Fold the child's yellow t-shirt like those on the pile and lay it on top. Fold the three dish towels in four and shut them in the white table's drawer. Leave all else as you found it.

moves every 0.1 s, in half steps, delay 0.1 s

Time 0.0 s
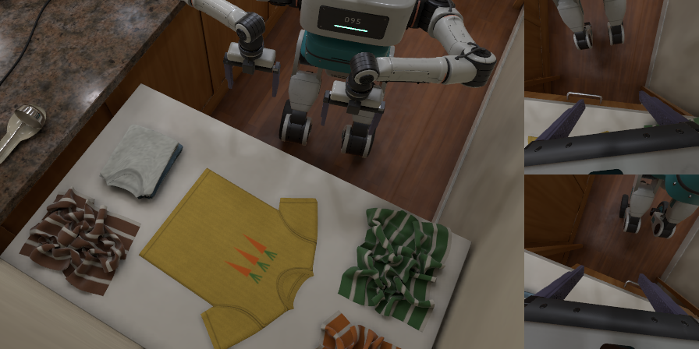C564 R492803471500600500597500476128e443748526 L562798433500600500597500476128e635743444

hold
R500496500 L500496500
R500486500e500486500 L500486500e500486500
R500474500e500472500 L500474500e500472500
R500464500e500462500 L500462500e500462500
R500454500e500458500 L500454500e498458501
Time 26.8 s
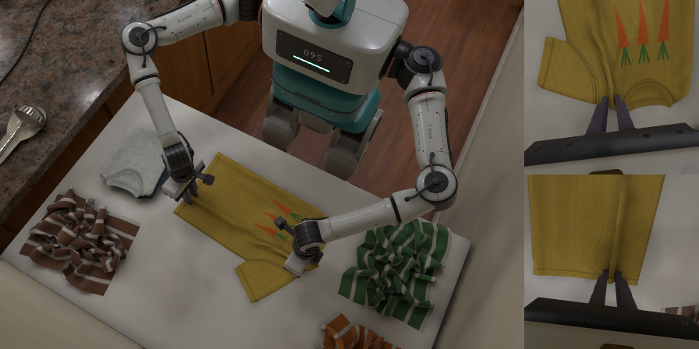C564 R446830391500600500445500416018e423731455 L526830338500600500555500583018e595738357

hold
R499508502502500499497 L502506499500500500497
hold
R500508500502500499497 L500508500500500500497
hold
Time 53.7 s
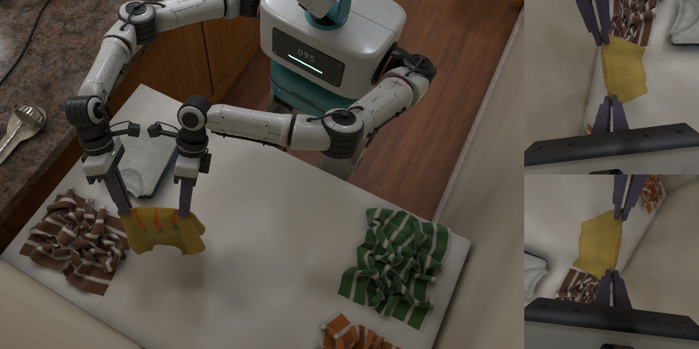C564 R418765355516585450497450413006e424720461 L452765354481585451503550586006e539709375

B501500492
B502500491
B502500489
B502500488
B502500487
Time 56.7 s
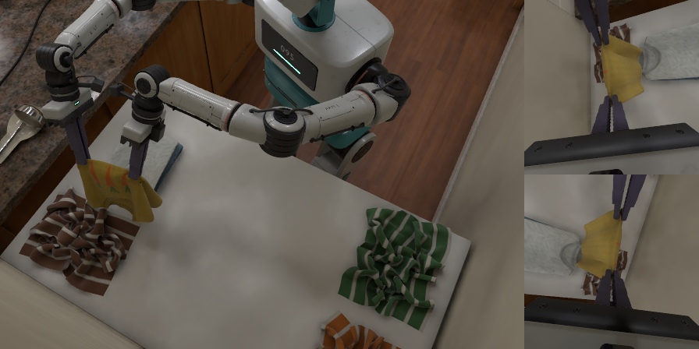C564 R388765389503586448475451417006e421720489 L420765379469585458526550583006e509709376

B500499497
B501500495
B501501494
B501500494
B501500493
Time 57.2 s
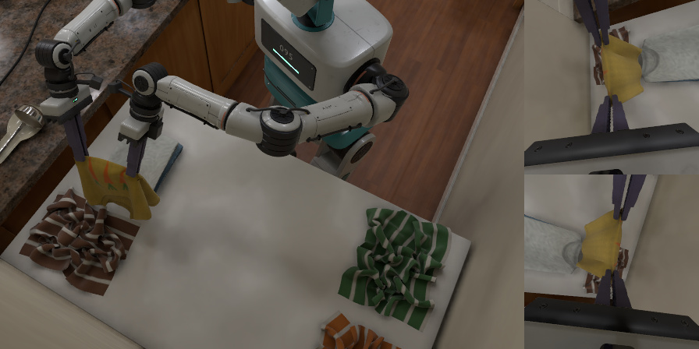C564 R386765391502586448473451417006e421720491 L418765381468585458527550582006e507709377

B501500492
B501500492
B501500492
B501500492
B501500492
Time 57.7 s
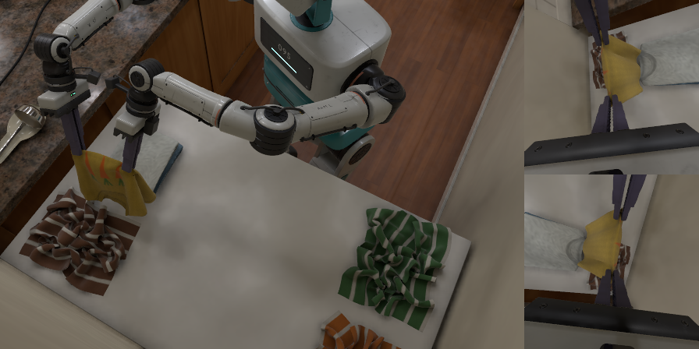C564 R383765396500586448471451418006e422720494 L415765385467585459530550581006e504709378

B502500492
B502500493
B498500510
B497499523
B497499524
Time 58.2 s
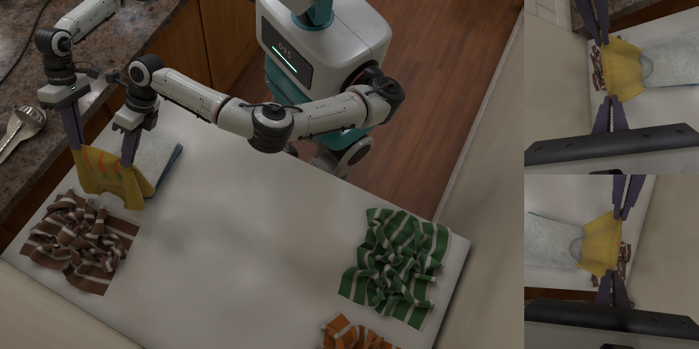C564 R383764399499585448470450419006e422720496 L415764387466585460531551581006e503709378

R493508496 B496499524
L493508496 B496499524
hold
hold
hold
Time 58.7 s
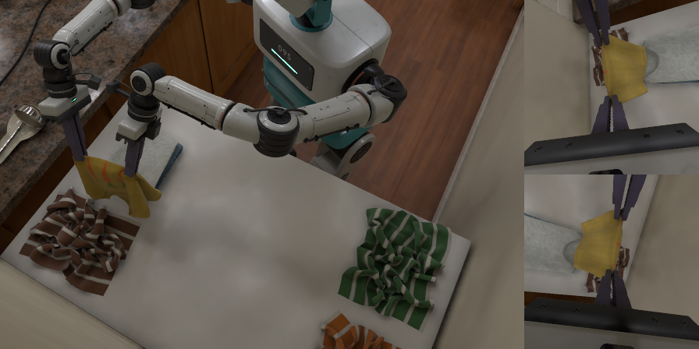C564 R386765391501586449473451417006e421720491 L418765381468585459527550582006e507709377

hold
R498502501
hold
hold
hold
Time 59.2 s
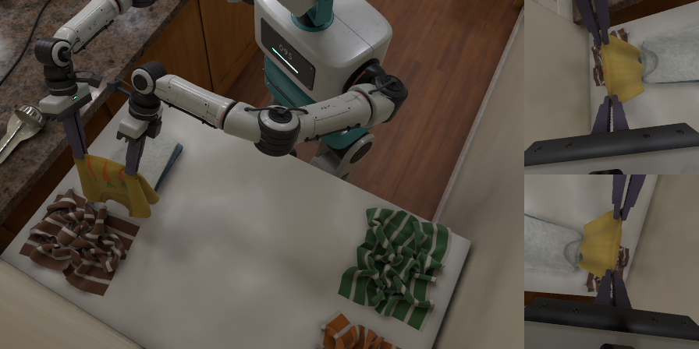C564 R385765392501586448473450418005e422720491 L418765382468585458528550582006e507709377

hold
hold
hold
hold
hold
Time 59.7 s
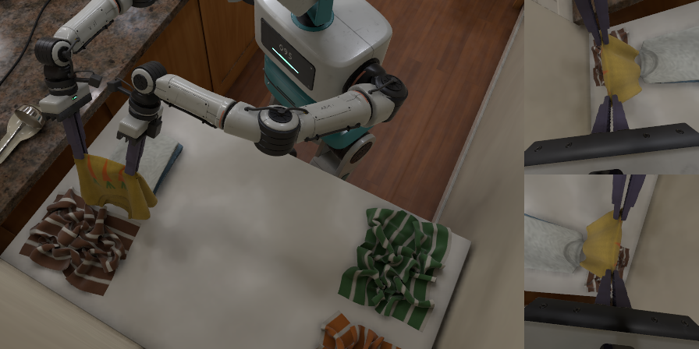C564 R385765392501586448473451417005e422720491 L418765382468585458528550582006e507709377

hold
hold
hold
hold
hold
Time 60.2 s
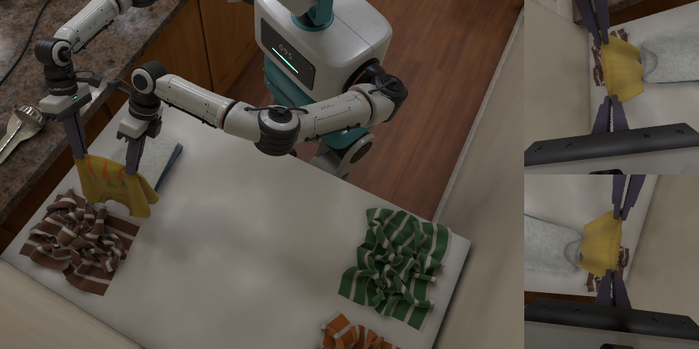C564 R385765392501586448473451417005e422720491 L418765382468585458528550582006e507709377

hold
hold
hold
hold
hold
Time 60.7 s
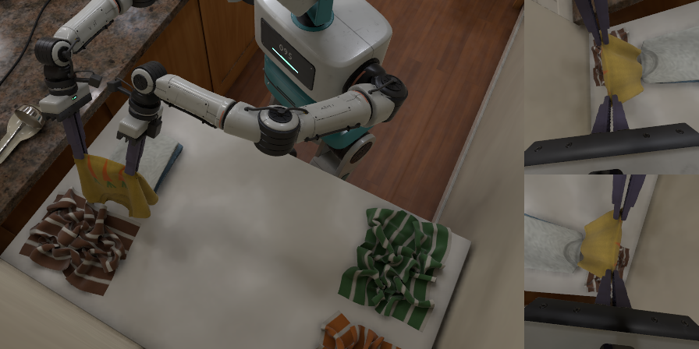C564 R385765392501586448473451417005e422720491 L418765382468585458528550582006e507709377

hold
hold
hold
hold
hold
hold
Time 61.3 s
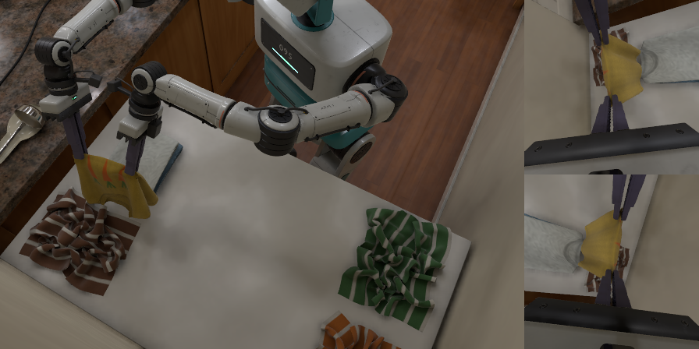C564 R385765392501586448473451417005e422720491 L418765382468585458528550582006e507709377

hold
hold
hold
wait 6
B495500500
B487500500
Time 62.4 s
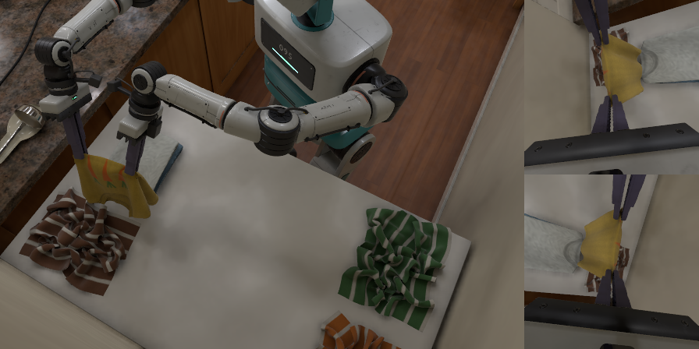C564 R385765393501586448473451417005e422720492 L418765382468585458528550582006e508709378

B484500500
B490500500
hold
hold
hold
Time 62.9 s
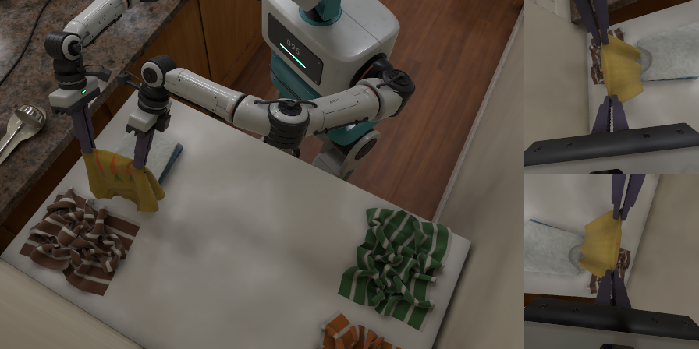C564 R389765396501586448473450418005e426720495 L422765385468585458528550582006e511709380

hold
hold
hold
hold
hold
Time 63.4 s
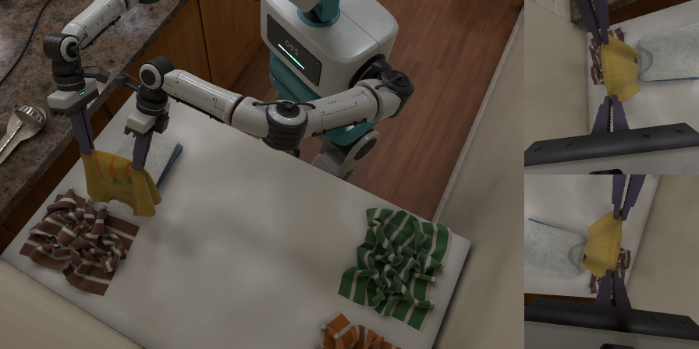C564 R389765396501586448473451417005e425720495 L422765385468585458528550582006e511709380

hold
hold
hold
hold
hold
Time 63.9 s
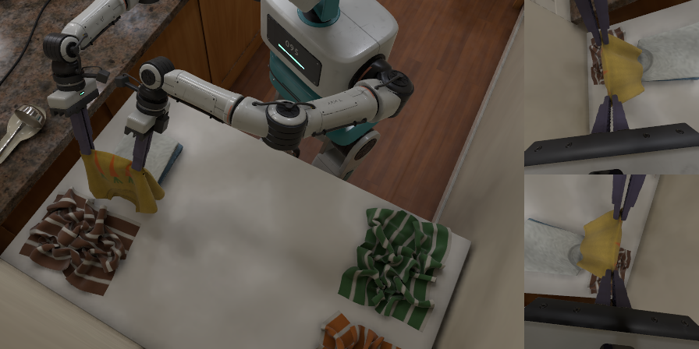C564 R389765396501586448473451417005e426720495 L422765385468585458528550582006e511709380

hold
hold
hold
hold
hold
